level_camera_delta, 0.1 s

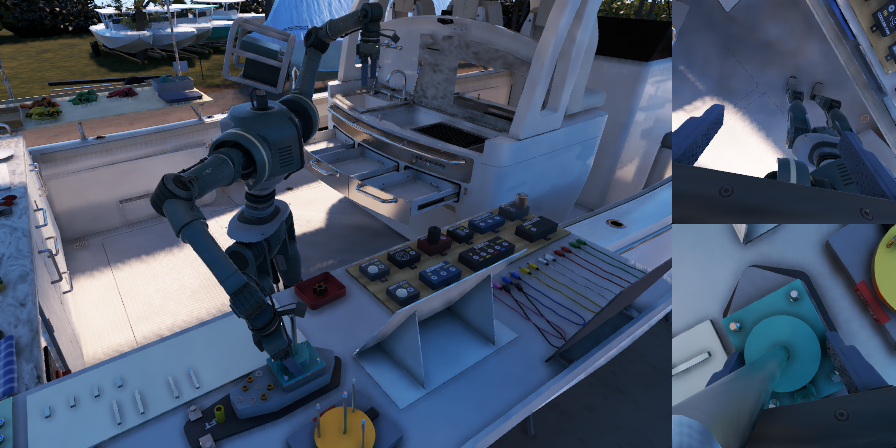R -102 776 714, 39 91 12, 32 0 -95, 78. L 115 330 1574, 0 100 0, -31 0 -95, 110. Base. Camera 865, 0 51 86, 100 0 0

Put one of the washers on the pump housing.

R500491500 B500500500
